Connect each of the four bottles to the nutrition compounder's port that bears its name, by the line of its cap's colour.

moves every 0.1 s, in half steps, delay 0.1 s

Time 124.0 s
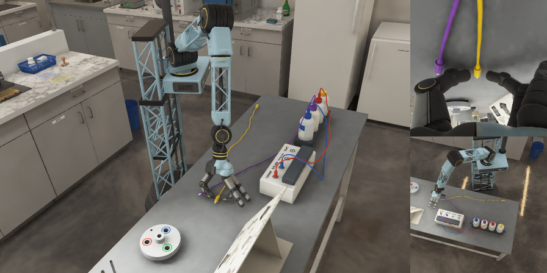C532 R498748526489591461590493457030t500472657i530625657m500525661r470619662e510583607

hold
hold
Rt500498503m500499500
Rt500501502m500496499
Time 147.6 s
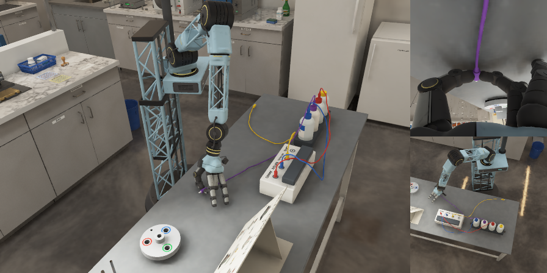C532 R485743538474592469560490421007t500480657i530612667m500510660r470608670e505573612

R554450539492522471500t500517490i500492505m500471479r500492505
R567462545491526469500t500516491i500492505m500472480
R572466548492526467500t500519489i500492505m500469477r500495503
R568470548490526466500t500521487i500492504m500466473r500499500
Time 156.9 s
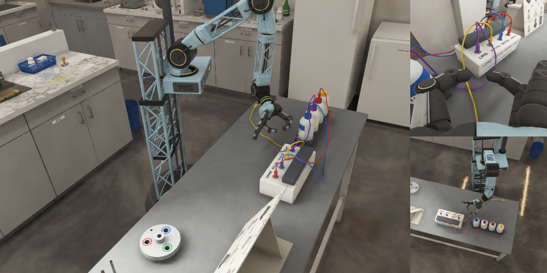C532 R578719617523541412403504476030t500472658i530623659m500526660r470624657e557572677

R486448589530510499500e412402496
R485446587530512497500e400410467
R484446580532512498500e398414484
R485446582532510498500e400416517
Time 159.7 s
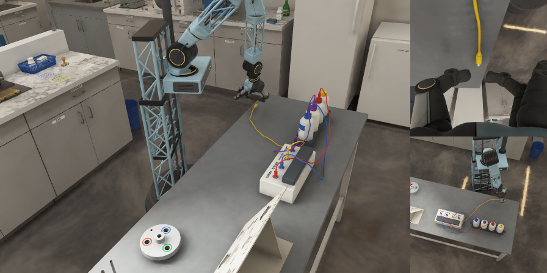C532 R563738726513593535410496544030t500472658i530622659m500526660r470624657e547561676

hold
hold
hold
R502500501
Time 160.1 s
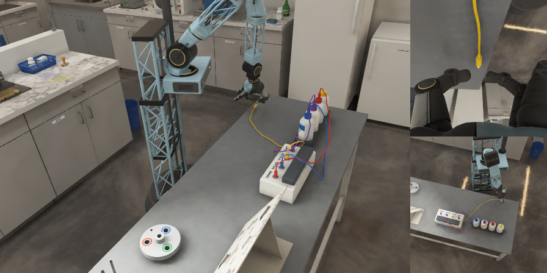C532 R563738726513593535410496544030t500472658i530622659m500526660r470624657e547561676

hold
hold
hold
R500516500t500501500i500502498
R502534501502498501500t500504498i500501499m500495498r500498502
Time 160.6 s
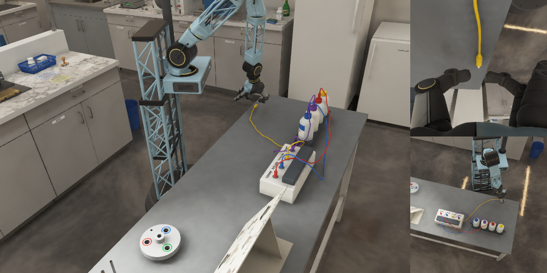C532 R564739726513593535410496544030t500472658i530622659m500526660r470624657e548562677

R502546501t500502500i500502498m500499500r500501500
R501546498t500503499m500496499r500499501
R500538500t500506498i500499501m500491497r500494505
R500528500t500499500i500503497m500499500r500501500
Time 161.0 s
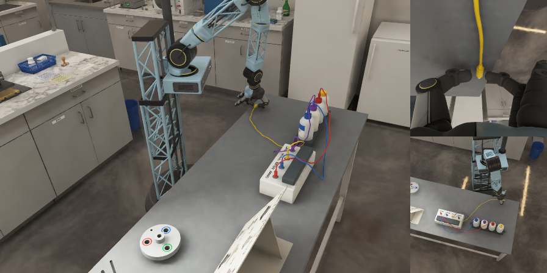C532 R564749726512593536410495543021t500476657i530621661m500520658r470622659e557571679

R499514502t500498501i500505496m500503502
Rt500496504
R497510501t500496504i500503497m500505502
Rt500495505m500505503
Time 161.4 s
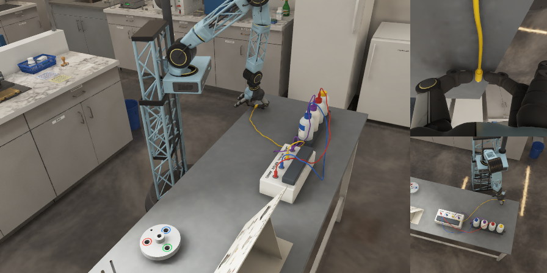C532 R564749726513593535410496543020t500477655i530624657m500520658r470624657e558571682

Rt500498504m500501502
Rt500502503m500497502
R498510499t500503503
hold
Rm500497501
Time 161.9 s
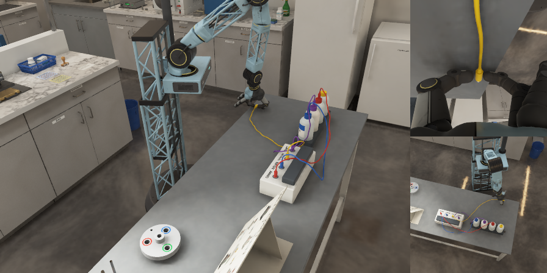C532 R564749726513593535410496543016t500479655i530625657m500518659r470624657e557571682

Rt500502502m500496501
hold
R496510503t500502502m500496501
Rt500498502m500500501
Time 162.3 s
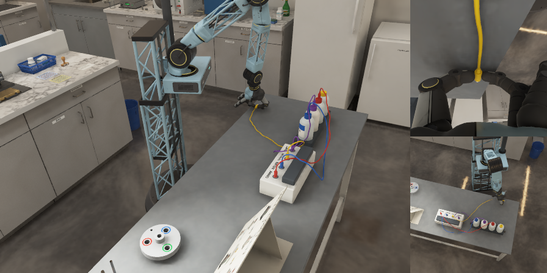C532 R564749726513593535410496543010t500481656i530625657m500515659r470624657e557571681

Rt500500501i500496503m500497499r500496503
Rt500502500i500493506m500494497r500493506
Rt500503500i500492506m500493497r500492506
R496510503t500504500i500492506m500493497r500492506
Ri500492506r500492506
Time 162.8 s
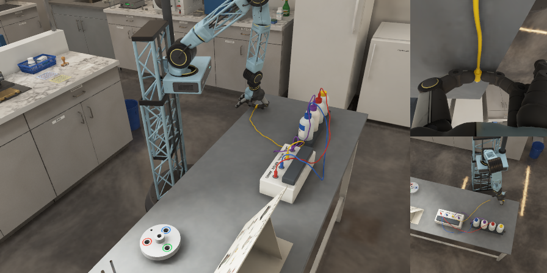C532 R564749726513593535410496543009t500481655i530616664m500513658r470616664e558571682

Ri500492505r500492505
Ri500492505r500492505
Ri500492505r500492505
Ri500492505r500492504
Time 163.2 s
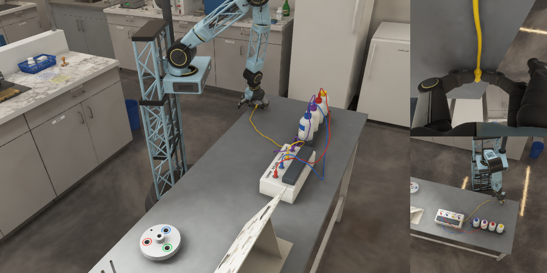C532 R564749726513593535410496543009t500481655i530606670m500513658r470606670e558571682

Ri500492505r500492504
Ri500491504r500493504
hold
Ri500496502r500495503
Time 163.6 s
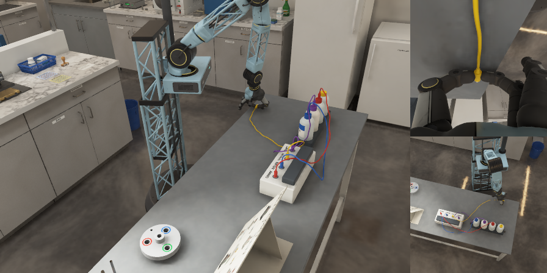C532 R564749726513593535410496543009t500481655i530596676m500513658r470598675e558571682

hold
hold
R496496503t500509498i500504498m500484492r500504498
R496482503t500517493i500506497m500473483r500506497
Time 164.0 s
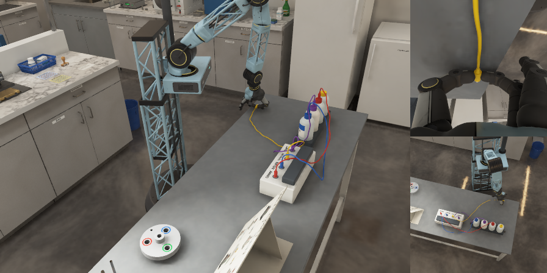C532 R564749726513593535410496543008t500481656i530595676m500513658r470595676e557570681

R500454500500498500500t500520489i500502499m500470479r500502499
R508428493496498500500t500517490i500495502m500474481r500495502
R530426484483492498500t500515492i500492504m500476485r500491504
R551440474471486499500t500514492m500477485r500493503
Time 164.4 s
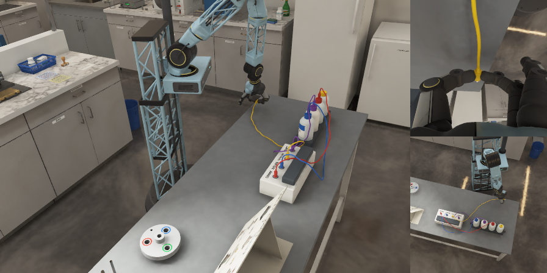C532 R567736724513594530409499541007t500482657i530594676m500513659r470594676e545558680

R562452475467484499500t500517491i500498501m500474483r500498501
R564460472465484498500t500519489i500501499m500471479r500502499
R563462469465484498500t500521487m500468476
R562462471464484500500t500522485i500502499m500465472
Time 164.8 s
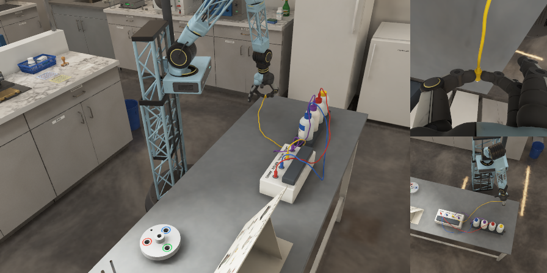C532 R580727717511599508405509528007t500483657i530593677m500513660r470593677e538550691

R562462471462484499500t500522484e487484574
R564462472463484497500r500501500e492490579
R565462474463484497500
R564462472463484497500
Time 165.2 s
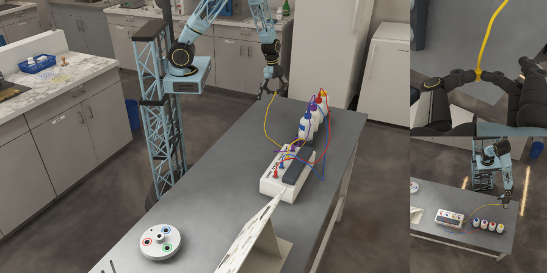C532 R594719711513598483402515513007t500483657i530594677m500513660r470594676e536547703

R563464469463484497500
R562464471463484497500
R562466471463484497500
R561466468463484497500
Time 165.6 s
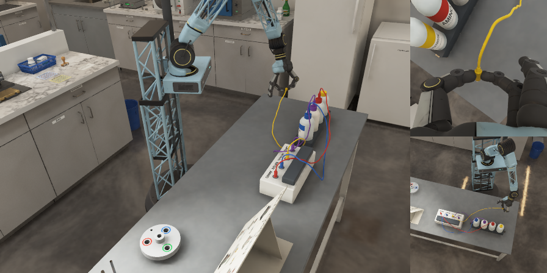C532 R607711703517590461402518497007t500483657i530594677m500513660r470594677e537549712

R561466468462484496500
R562466471462484496500
R562466471463482497500
R561466468463482497500
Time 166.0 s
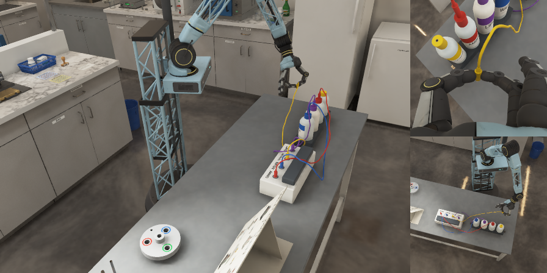C532 R621703696525577441403516480007t500483657i530594677m500513660r470594677e541553720

R561466468464484495500
R561466468464484495500
R561468468463482497500e521532542
R561468468463482497500
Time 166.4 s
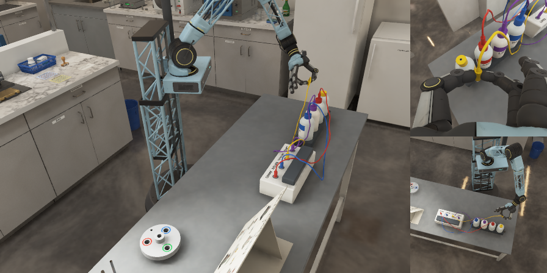C532 R634695689534560427407510464007t500483657i530594677m500513660r470594677e545558727

R561468468462484496500
R558470469463484497500
R553488471468484497500
R541510476475486496500
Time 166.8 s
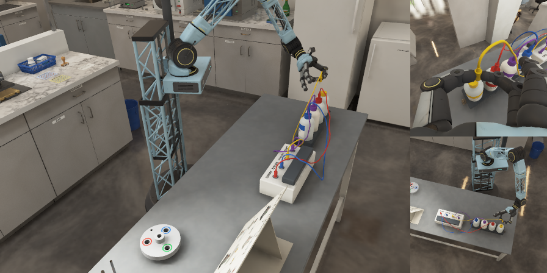C532 R647689682544540419412501452007t500483657i530594677m500513660r470594677e551565733

R524528488486492497500
R509536496494498499500
R500524500t500521485m500466474
Rt500518488i500496501m500470479r500496501
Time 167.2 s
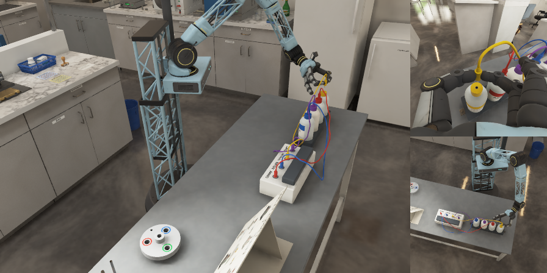C532 R650694680547534418413499450007t500483657i530594677m500513660r470594677e556572735

R498500499t500515490i500492503m500475483r500493503
Rt500512492m500479487r500493502
Rt500510493i500499501m500482489r500498501
Rt500512494i500503499m500480489r500503499
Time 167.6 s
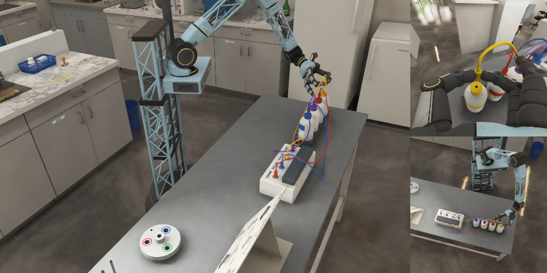C532 R650694680547534418414499450007t500483657i530588679m500513660r470587679e556572735

Ri500505498r500505498
hold
Ri500504499r500503499
R499506502
